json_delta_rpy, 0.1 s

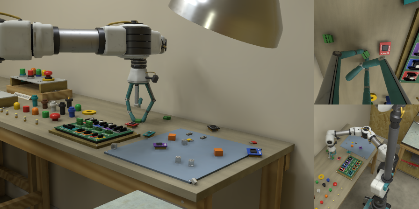R 658 -142 7, 0 0 -100, -89 45 0, 42, tips 0 -18 200, -38 -22 123, -16 11 200. Base. Camera -448 -1244 418, 72 66 -22, 67 -74 2

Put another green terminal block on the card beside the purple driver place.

{"arm": {"position": {"x": -0.2, "y": -0.4, "z": 0.7}, "grip": 0.15}}
